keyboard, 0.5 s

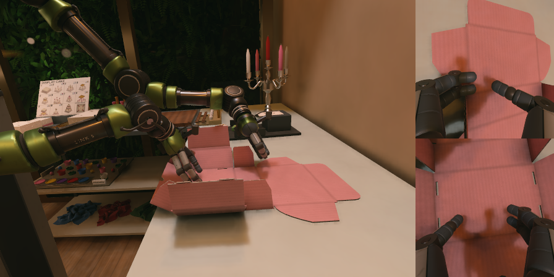R -57 295 582, 47 88 -9, -5 -7 -100, 78, tips 0 -48 146, 12 47 146, -12 47 146. L 159 289 648, 41 85 -32, -15 -28 -95, 23, tips 0 19 126, 12 -21 129, -12 -20 129. Base. Camera 331, -3 31 95, 100 8 0

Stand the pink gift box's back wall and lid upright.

R> f2 L> f2 z6 thumb 0 4 3 index 0 -2 1 middle 0 -2 1
